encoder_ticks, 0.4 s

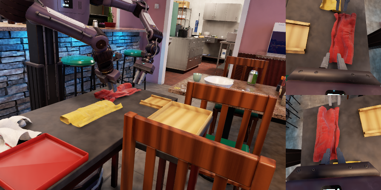R joints 68 33 -101 100 -45 -3 -119, 380 21 64, -10 50 -86, 99 1 -12, 20. L joints 73 64 -107 99 -48 17 -145, 397 220 60, -11 -50 -86, -99 0 12, 23. Torso joints 810. Base. Camera 987 -743 379, -47 82 -33, 85 52 8
2817,2426,898,3187,1531,2019,689,20,2884,2773,826,3172,1505,2240,398,23,810,0,0,2048

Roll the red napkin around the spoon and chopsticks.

2795,2425,881,3186,1579,1966,655,20,2844,2790,821,3178,1582,2213,365,23,810,0,0,2048
